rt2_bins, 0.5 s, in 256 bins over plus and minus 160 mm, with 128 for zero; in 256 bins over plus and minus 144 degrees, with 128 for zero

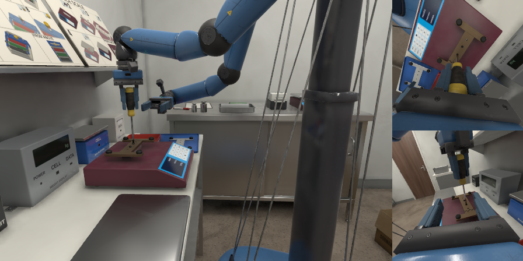R 472 -252 211, 40 91 -6, 91 -40 0, 70. L 548 -132 239, 0 0 -100, 99 11 0, 31. Base. Camera 463 740 363, -16 -96 -25, -99 17 -1

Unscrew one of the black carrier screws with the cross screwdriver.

0 128 128 128 128 128 128 65 126 126 128 128 128 185 255 128 128 128
